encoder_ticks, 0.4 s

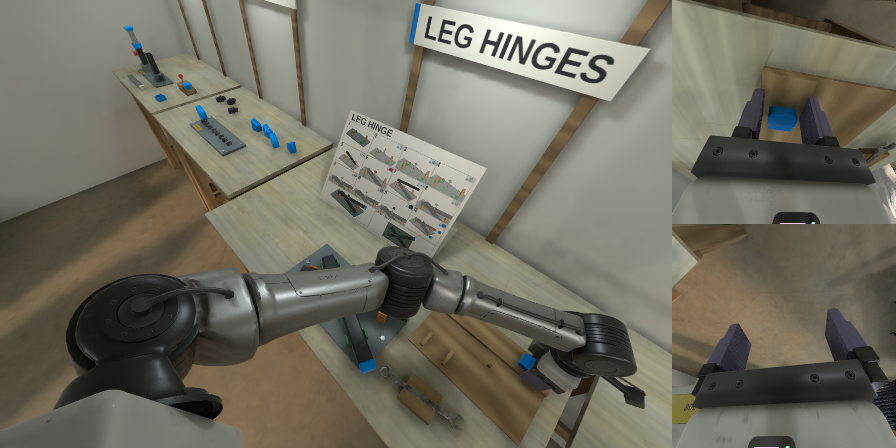R joints -34 95 48 141 103 -96 55, 299 -359 257, 0 0 -100, 0 -100 0, 94. L joints 65 8 -70 57 61 -89 -25, 634 44 19, 0 0 -100, -94 -34 0, 46. Torso joints 259. Base. Head 68 49. Camera 189 72 646, 25 61 -75, 93 -37 0
1658,3127,2598,3651,3225,959,2670,94,2790,2136,1250,2701,2738,1031,1766,46,259,0,0,2048,2822,2605

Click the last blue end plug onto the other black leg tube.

1658,3127,2599,3651,3225,959,2670,94,2790,2136,1250,2701,2738,1031,1766,3,259,0,0,2048,2821,2605
